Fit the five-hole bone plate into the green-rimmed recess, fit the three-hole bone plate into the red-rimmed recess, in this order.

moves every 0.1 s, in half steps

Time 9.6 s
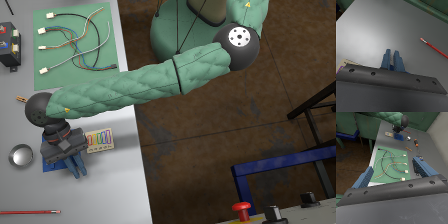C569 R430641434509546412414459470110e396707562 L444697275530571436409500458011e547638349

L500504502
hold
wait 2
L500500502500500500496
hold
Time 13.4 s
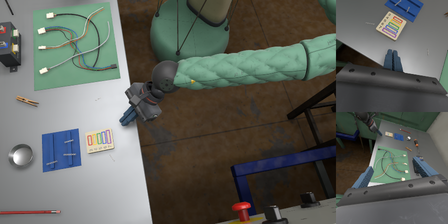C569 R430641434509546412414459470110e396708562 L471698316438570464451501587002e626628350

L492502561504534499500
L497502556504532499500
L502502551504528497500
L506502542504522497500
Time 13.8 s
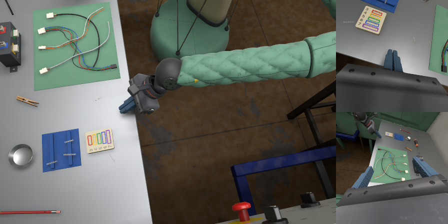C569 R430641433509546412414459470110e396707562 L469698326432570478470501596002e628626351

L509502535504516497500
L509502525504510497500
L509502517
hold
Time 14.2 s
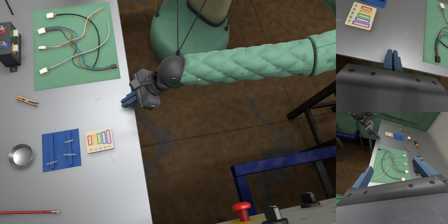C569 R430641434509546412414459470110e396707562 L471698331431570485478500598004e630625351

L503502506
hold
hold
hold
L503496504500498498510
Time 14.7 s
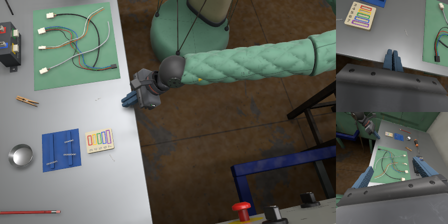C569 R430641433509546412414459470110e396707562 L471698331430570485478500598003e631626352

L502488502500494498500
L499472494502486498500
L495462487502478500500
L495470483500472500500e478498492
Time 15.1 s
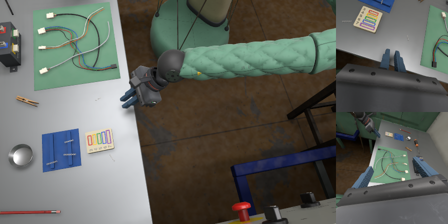C569 R430641433509546412414459470110e396707562 L471693329433571477466499594014e630625352

L494482481500468500500e469500490
L493490477500464500500e465506488
L493494473498464500500e463516489
L492494471498464500500
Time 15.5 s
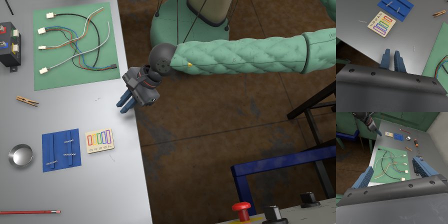C569 R430641433509546412414459470110e396707562 L469692323441571460443499582014e626626350

L492494471500462500500
L492494471500462498500
L492494471498464498500
L494494471498464500500
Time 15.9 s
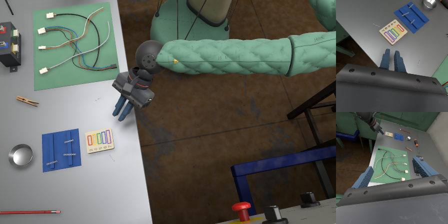C569 R430641433509546412414459470110e397707562 L468691316455571446423500564014e618628348

L493496473500464500500
L492494471500464500500
L492494471500462498500
L495496473500464498500
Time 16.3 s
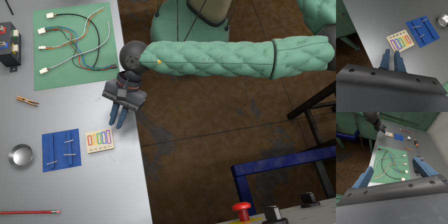C569 R430641433509546412414459470110e397707562 L466691310471571436408500540014e608630346

L495496474500464500500e437502490
L495494473498464500500e439504492
L493492473498464498500
L495494474500464498500
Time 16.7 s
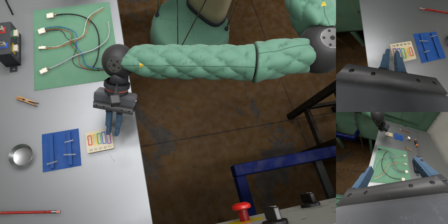C569 R430641433509546412414459470110e396707562 L465691303490571430401500514014e597631344

L493494477500464500500
L496494478500468500500
L497494482500472500500
L498496488500480500500
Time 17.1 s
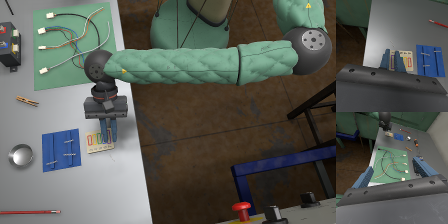C569 R430641433509546412414459470110e396707562 L464690298505572430400500492014e587632343

L499496494498488498500
L500496498498492498500
L498496502500498500500
L500496502
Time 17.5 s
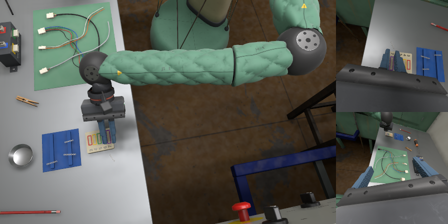C569 R430641433509546412414459470110e396707562 L463690298509571430401500488014e584633343

hold
hold
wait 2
L501492504
hold
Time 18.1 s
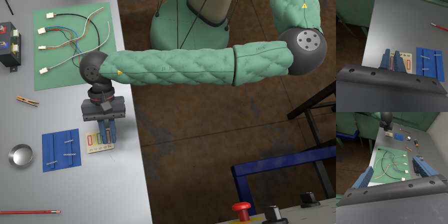C569 R430641433509546412414459470110e396707562 L464690298508571430401500488014e584633343

hold
hold
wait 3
L502498491
L504502477
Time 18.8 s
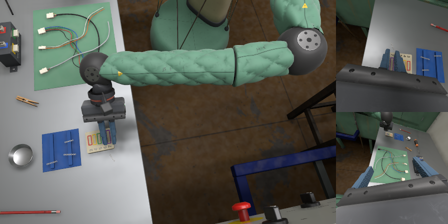C569 R430641434509546412414459470110e396707562 L464690296509571430401500488014e584633343

L505506462
L506508456
L507512462
L505516473
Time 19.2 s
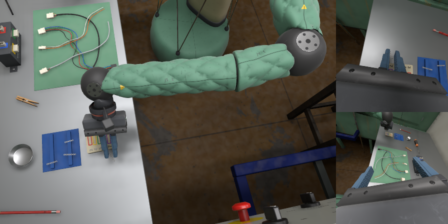C569 R430641433509546412414459470110e396707562 L465693287509571430401500488014e584634343

L503516485
L501512496e486506501
L500508502e486506501
L501504504e486506501
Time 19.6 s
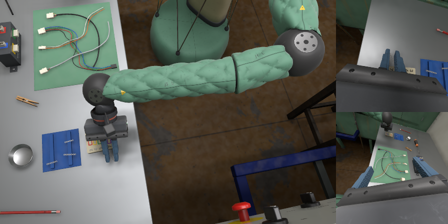C569 R430641434509546412414459470110e396707562 L465697286508571430401500488014e584634344

L501504504
L500502502
hold
hold
hold
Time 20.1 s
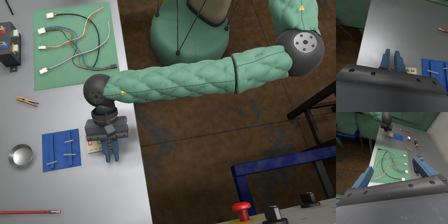C569 R430641433509546412414459470110e396707562 L465698286509571430401500488014e584635344

L500498502500500500493
hold
hold
hold
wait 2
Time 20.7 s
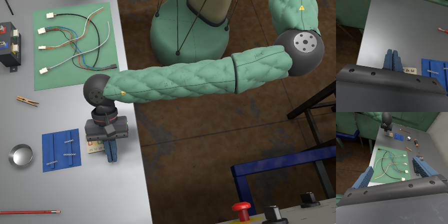C569 R430641433509546412414459470110e396707562 L465698286509571430401500488003e584635344

L503498504500502500500
L505498505500504500500
L509498506500508500500
L512498508500510500500
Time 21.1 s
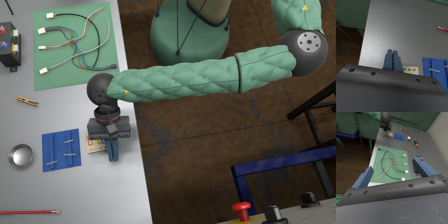C569 R430641433509546412414459470110e396707562 L467698286506571430400500492003e586635344

L514498511500512500500
L517498513500514500500
L519498513500516500500
L517498513500518500500
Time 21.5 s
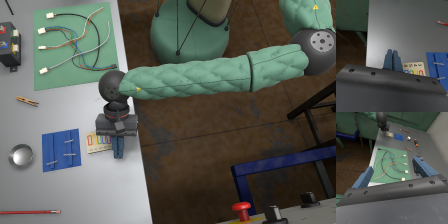C569 R430641434509546412414459470110e396707562 L470698288498571429400500503003e593634344

L517498515500518500500
L516498517500516500500
L512498520500516500500
L509498523500516500500
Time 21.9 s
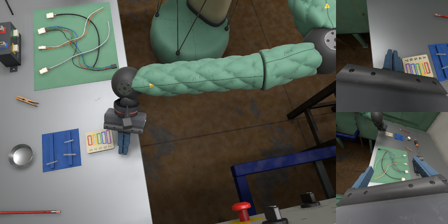C569 R430641433509546412414459470110e396707562 L473698292489570430401500515003e601633345

L507498523502514500500
L502498520502512500500
L499498516500508500500
L501498514500506500500
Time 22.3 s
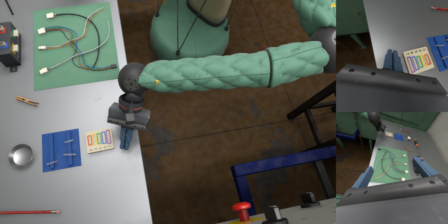C569 R430641433509546412414459470110e396707562 L473698295484571431403500523003e605633345

L500498510
L501498506500502500500
hold
hold
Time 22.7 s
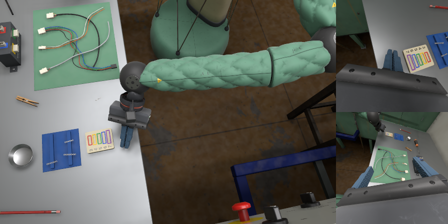C569 R430641433509546412414459470110e396707562 L473698296483571431403500524003e606633346

hold
L498498509502502500500
L497498515502506500500
L498498519500508500500
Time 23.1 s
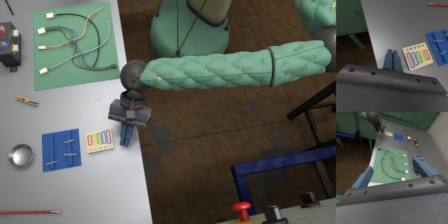C569 R430641433509546412414459470110e396707562 L473698298481571432404500527003e607633346

L496498523500510500500
L494498530500512500500
L492498532500514500500
L493498536502518500500
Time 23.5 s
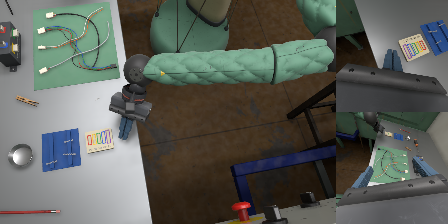C569 R430641433509546412414459470110e396707562 L472698304474570434407500536003e609633346

L493498536502518500500
L491498536502518500500e502496500
L491498536500518500500e502496500
L492498534500522500500
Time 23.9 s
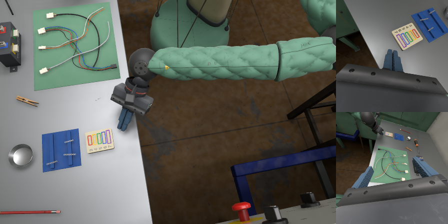C569 R430641434509546412414459470110e396707562 L470698311466571438413500549003e612632347

L493498528500524500500
L495498525502526500500
L495498525502528500500
L495498525500528500500
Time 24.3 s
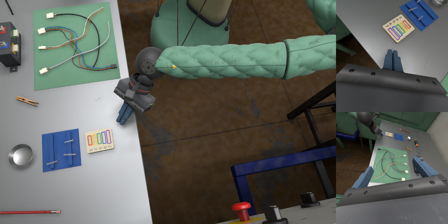C569 R430641433509546412414459470110e396707562 L469698316454571446424500565003e617631348

L495498525500526502500
L497498527500526502500
L497498527500528500500
L497498527500528500500
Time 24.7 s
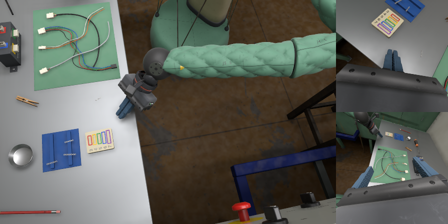C569 R430641434509546412414459470110e396707562 L468698321444570456438500579003e621630349

L499498525502528500500
L501498524502526500500
L501498526500526500500
L503498526500528500500
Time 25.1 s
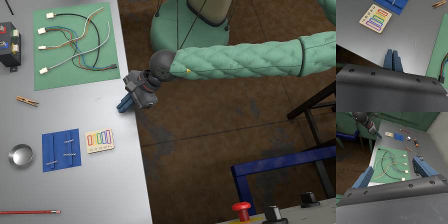C569 R430641433509546412414459470110e396707562 L468698326436570469455500590003e625628350

L507498523500528500500
L508498521500524500500
L510498520500520500500
L507498517500516500500
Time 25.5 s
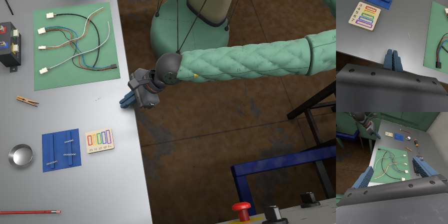C569 R430641433509546412414459470110e396707562 L470698330432570480471500596003e628626351

L506498511500514500500
L506498509502510500500e493490497
L505498507502506500500
hold
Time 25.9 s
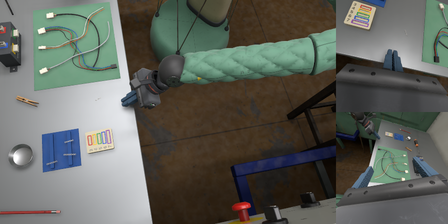C569 R430641433509546412414459470110e396707562 L471698332431570485477499597003e630624351

hold
hold
L503498506500502498500
L507498507
L510498508500502500500
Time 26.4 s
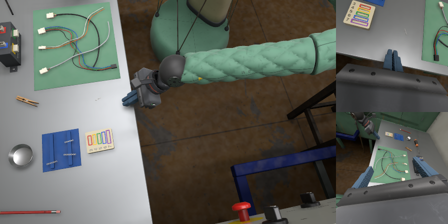C569 R430641433509546412414459470110e396707562 L471698332431571485478499598003e631623351

L512498510500502500500
L513498512500502500500
L510498510500504500500
L508498509
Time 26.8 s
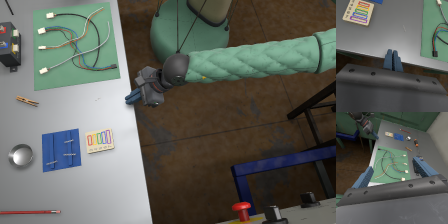C569 R430641434509546412414459470110e396707562 L474698333430570487481499598003e633623352

L505498507500502498511
L503498506500500498500
hold
hold
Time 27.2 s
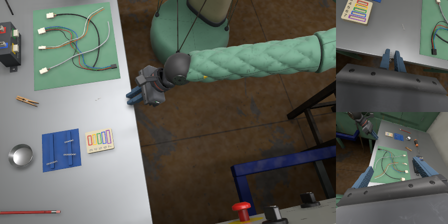C569 R430641434509546412414459470110e396707562 L474698334431571487481499598014e634623353

hold
hold
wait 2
L509494502500498500500
L518492507500496500500
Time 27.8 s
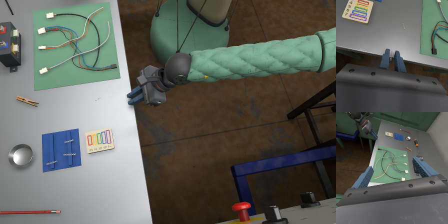C569 R430641433509546412414459470110e396707562 L476698334431571487480499598014e634623353

L516492507500494500500
L509496506
hold
L500502502
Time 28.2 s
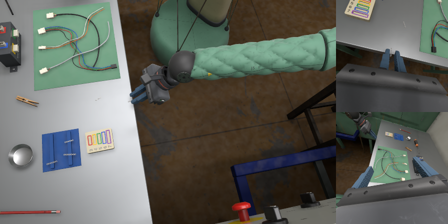C569 R430641434509546412414459470110e396707562 L478698335431571485478499598014e637623354

hold
hold
hold
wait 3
L499496504
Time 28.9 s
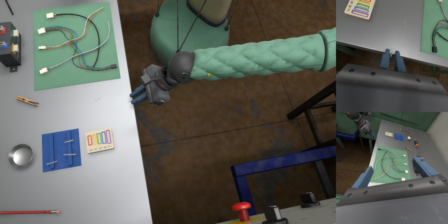C569 R430641433509546412414459470110e396707562 L477698335431571485478499598014e636623354

hold
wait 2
L500498502
L500500502
hold
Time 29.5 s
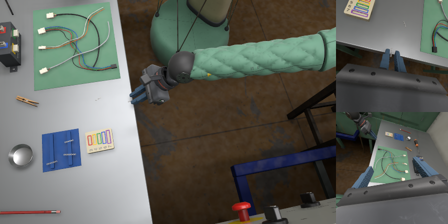C569 R430641433509546412414459470110e396707562 L477698335431571485478499598014e636624354

hold
hold
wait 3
L501498504498498500492
hold
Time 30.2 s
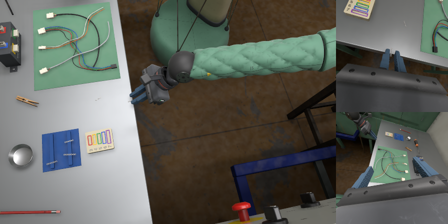C569 R430641433509546412414459470110e396707562 L477699335431571484477500597009e636624354

L500496502500500500500
hold
hold
hold
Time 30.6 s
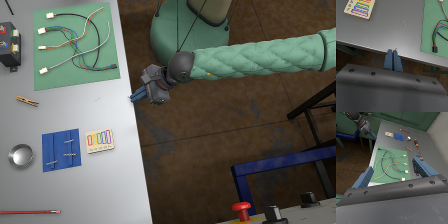C569 R430641433509546412414459470110e396707562 L477698335431571485478499597002e636624354

hold
hold
L500492502500498500500
L498484502500496500500
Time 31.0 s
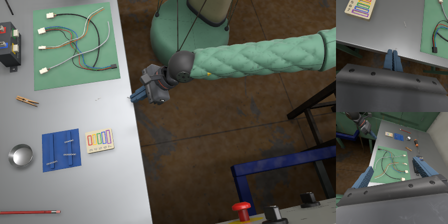C569 R430641433509546412414459470110e396707562 L477698335431571484477499597002e636624354

L498470500500490498500
L495460495502484498500
L487462486502476498500
L482474481504472497500
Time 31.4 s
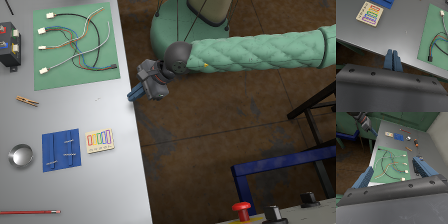C569 R430641434509546412414459470110e396707562 L475691333435572476463498593002e635623353

L482484479504468497500
L486492478504466497500
L483494477504466497500
L479494474502466498500
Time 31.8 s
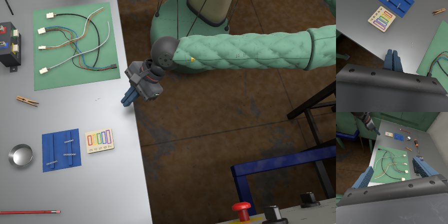C569 R430641433509546412414459470110e396707562 L472690327444574463441496581002e628624350

L476496472502464498500e437502480
L476498470504464497500
L476496470504464497500
L480498471503464495500
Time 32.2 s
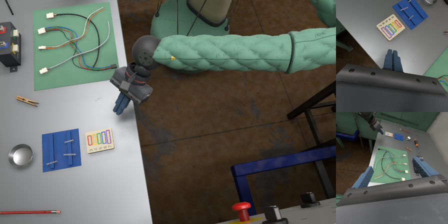C569 R430641433509546412414459470110e396707562 L467690320457576452422496562002e616624347

L480496471503466495500
L478494472504466497500
L477496474504466497500
L479496474503464495500
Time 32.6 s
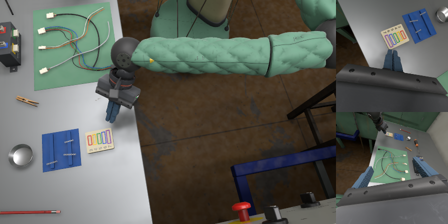C569 R430641433509546412414459470110e396707562 L462690313473579445408496540002e603625344

L479496474501466496500
L479494474502466498500
L481496475504464497500
L483496477504464497500e424502497
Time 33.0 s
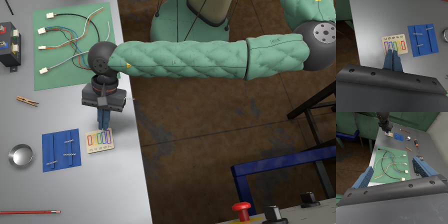C569 R430641433509546412414459470110e396707562 L457690307490581442401498514002e590626343

L486498482504466497500
L489498488504468497500
L487504488502476498500
L485510485500484498500
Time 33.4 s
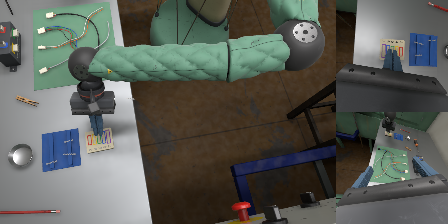C569 R430641433509546412414459470110e396707562 L454691304503582443400499494002e579627343

L490512490500490498500
L497508496
L500502502500498500500
hold
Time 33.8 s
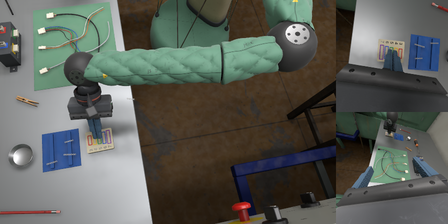C569 R430641434509546412414459470110e396707562 L454694302506582444401500490002e576628343

hold
hold
hold
hold
L502496502
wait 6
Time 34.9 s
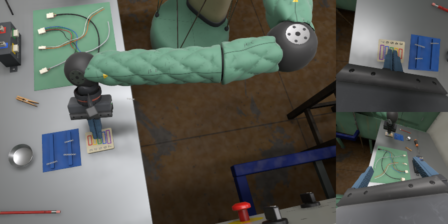C569 R430641433509546412414459470110e396707562 L454694302506582444400500490002e576628343

L500488502500504500513
L503482504498510500500
L509480513498518502500
L514484522496524503500
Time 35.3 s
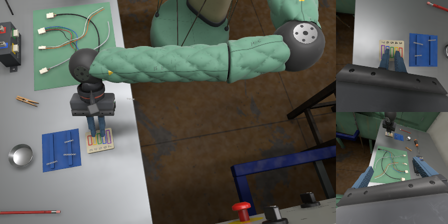C569 R430641433509546412414459470110e396707562 L455691304499582443400499500015e579627343

L516488521496530503500
L514494522496536503500
L517496525496538503500
L520498529494538503500e547496503
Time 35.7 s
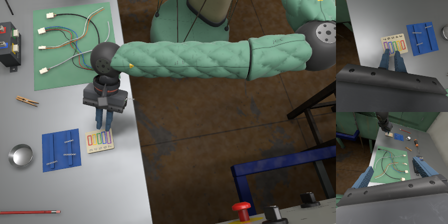C569 R430641433509546412414459470110e396707562 L458690309483580443403497526015e592626343

L520498531494538503500
L523496532496538503500
L523498534496538503500
L523498534496538503500
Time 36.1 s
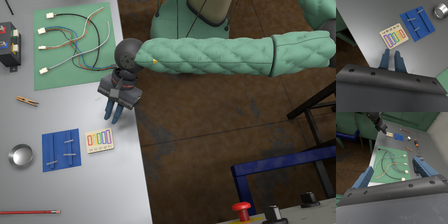C569 R430641434509546412414459470110e396707562 L463691315465577447415497552015e605625345

L523498534496538503500
L523496534497538505500
L523496536497538505500
L523496536496538503500
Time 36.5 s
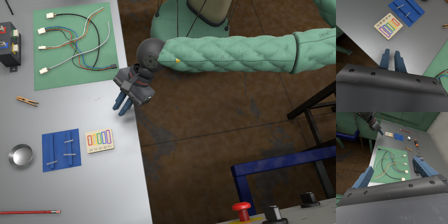C569 R430641433509546412414459470110e396707562 L468691322450575457433497574015e619625348

L523498536496538503500
L523498534495538505500
L525498536494540503500
L523498534496540503500
